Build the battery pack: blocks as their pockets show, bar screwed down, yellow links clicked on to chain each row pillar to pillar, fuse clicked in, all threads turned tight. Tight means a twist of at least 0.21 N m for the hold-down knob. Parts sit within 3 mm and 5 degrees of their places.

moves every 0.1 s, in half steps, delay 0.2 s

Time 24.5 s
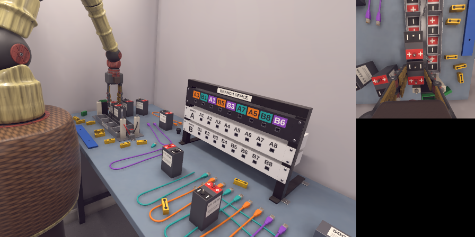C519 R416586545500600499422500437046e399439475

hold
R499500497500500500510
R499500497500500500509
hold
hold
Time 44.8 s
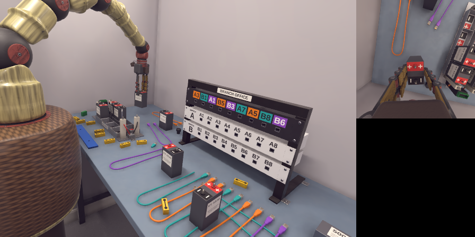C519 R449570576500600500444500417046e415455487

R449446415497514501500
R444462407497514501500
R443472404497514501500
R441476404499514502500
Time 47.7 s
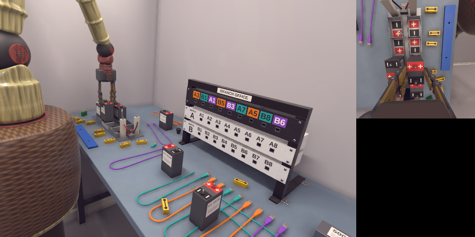C519 R413579519500600500422500437046e396426456

R500520496
R500514496
R499504497
R501496498501500498500
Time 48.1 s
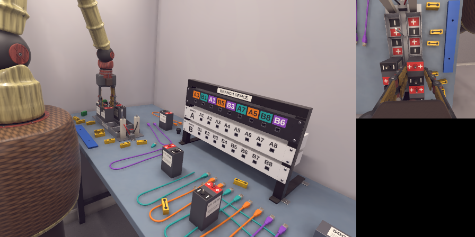C519 R413585519500600500422500437046e397430459

hold
hold
R501500498500500500510
R499500497500500500509
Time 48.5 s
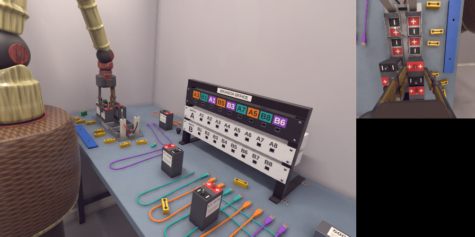C519 R413586519500600500422500437046e397430460

hold
hold
hold
hold
R500494496
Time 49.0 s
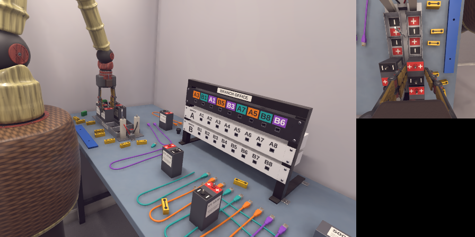C519 R413586519500600500422500437053e397431460

R500484496
R502472497500500500509
R504452497
R510436499
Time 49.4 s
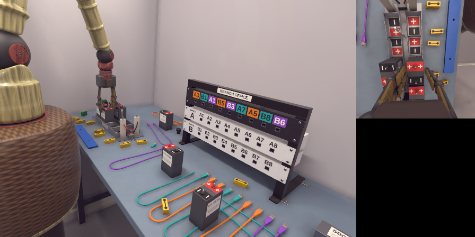C519 R413585519500600500422500437056e397430460

R540434502500494500500
R577444506501488498500
R603466509499478497500
R612484512499468497500
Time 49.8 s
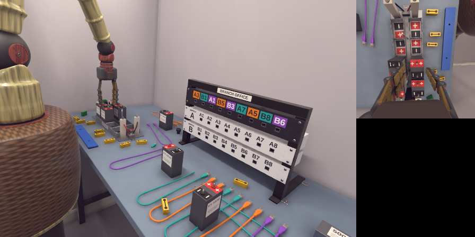C519 R416574519501600500423501436065e397425454

R614494513500462496500
R612494512500462496500
R611492511501462494500
R611492511501460494500
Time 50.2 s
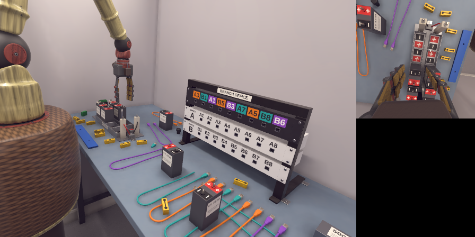C519 R438570522501600500438501422065e406426454

R612492512501460494500
R614492513501462494500
R612492512501462494500
R611494511499462493500
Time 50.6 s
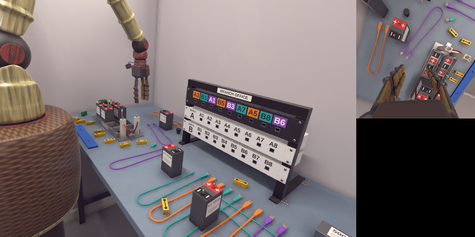C519 R461569525504600501461503408065e417430457

R611492511499460493500
R611492511498460495500
R612492512500462496500
R612494512501462494500
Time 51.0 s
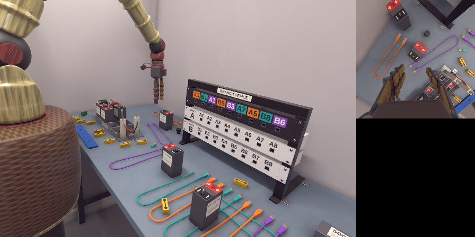C519 R484569528506600502488503401065e427436459

R611494511499462493500
R611492511499462493500
R612490512499462493500
R609496510499466493500
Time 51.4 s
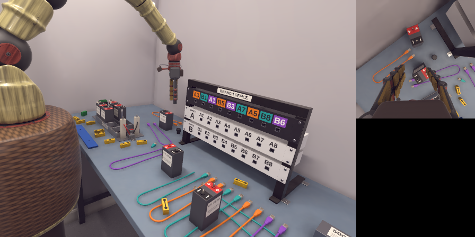C519 R507568531508600504516502401065e439445462

R592512507498476495500
R570528507499486497500
R538532505501492498500
R513526501
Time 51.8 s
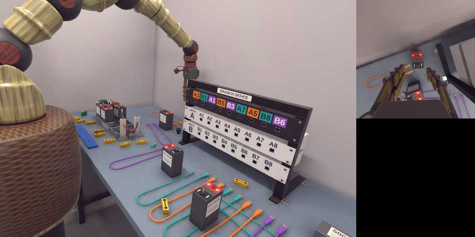C519 R529568534510599504538500407065e451457464

R499512497
hold
hold
hold
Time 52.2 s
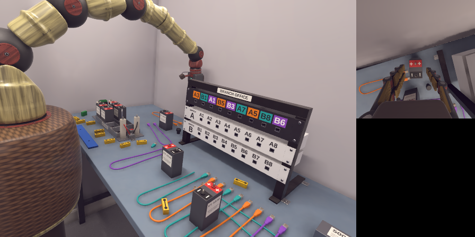C519 R534575534510599505541500409065e454463465

hold
hold
R497496498
R496496500
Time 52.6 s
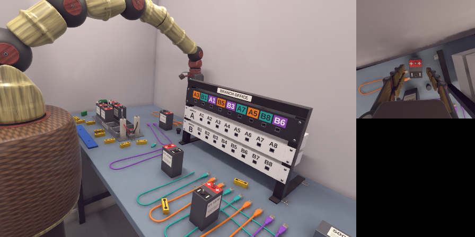C519 R534575534510599505541500409065e454463465

hold
R498498499
hold
hold
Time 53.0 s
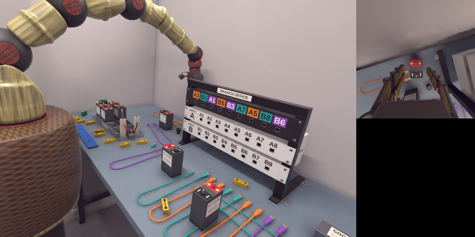C519 R534574535511599505541500409065e454463466

R497502496
R497512494
R497530494
R497542494
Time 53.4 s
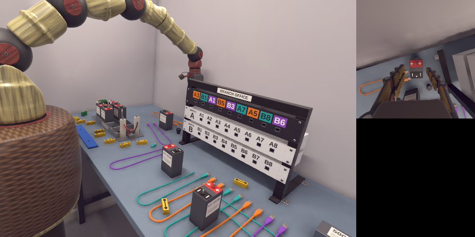C519 R534575535511599505541500409065e454464466

R497544496
R499536497501500498500
R497524496
R497514498
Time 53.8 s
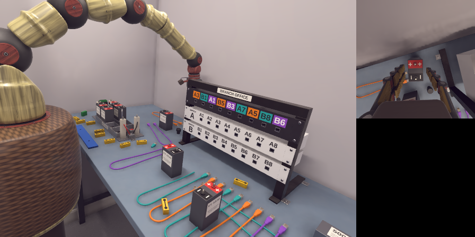C519 R534583534510599505541500409065e455467467

R497504498
hold
R499496497
R499496497500500500469
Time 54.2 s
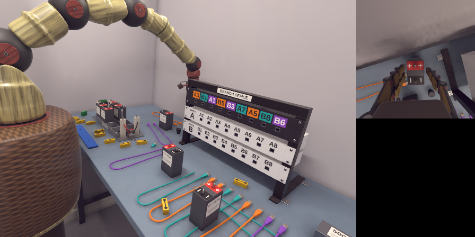C519 R534587534511599505541500409065e456469467

hold
hold
hold
hold
hold
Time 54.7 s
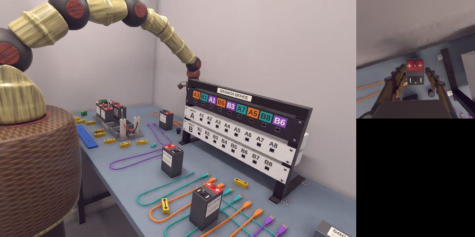C519 R534587534511599505541500409056e456469467

hold
hold
R499494497
R498486499
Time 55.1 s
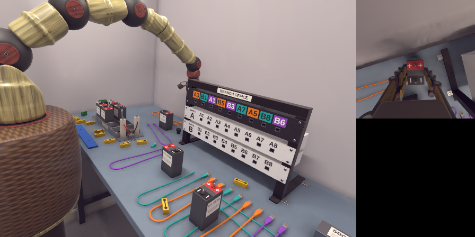C519 R534587534511599505541500409047e456469467

R497472498500502500500
R495444497500504500500
R489414496501508498500
R473392492501518498500
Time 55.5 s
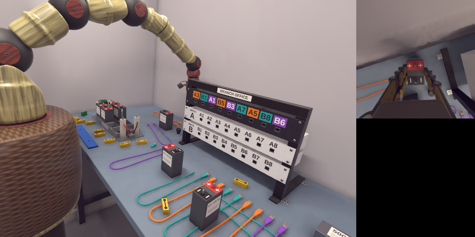C519 R533586534511599505540500408046e456468467

R455388486500526500500
R437398481500532500500
R419418478500536500500
R403440473499538502500
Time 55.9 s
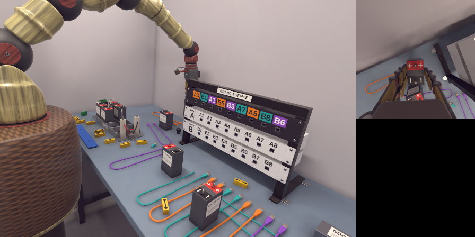C519 R527566532512599504527500404046e449455463

R395458471499540502500
R390474471499540502500
R387484469499538502500
R388486467499538502500
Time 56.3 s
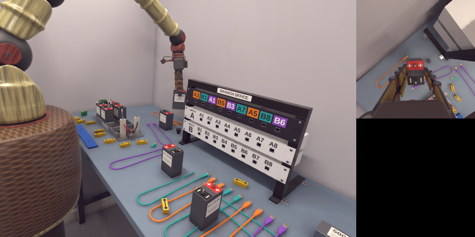C519 R508556527513599501500500400046e436439458

R388486467499538502500
R388488467499538502500
R388488467499538502500
R388488467499538502500
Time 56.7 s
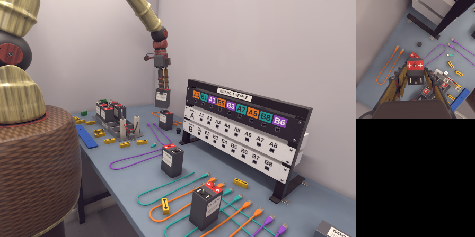C519 R485554521513599497474500403046e423429453

R386488467499538502500
R386488466499538502500
R388488467500538500500
R388488467499538502500
